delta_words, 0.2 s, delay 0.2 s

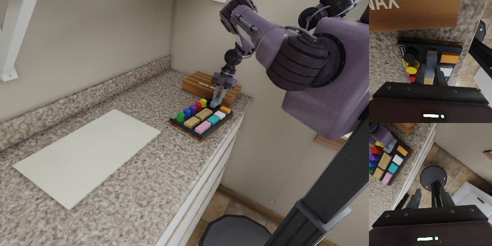R 438 287 778, 0 100 0, 99 0 12, 48. L 230 499 920, -18 95 -24, 79 0 -62, 23. Base. Camera 577, 8 59 81, 99 -13 0

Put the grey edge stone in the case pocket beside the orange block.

R left 2 near 1 tipaway 0 L down 9 tipaway 0 close 23 B500500500
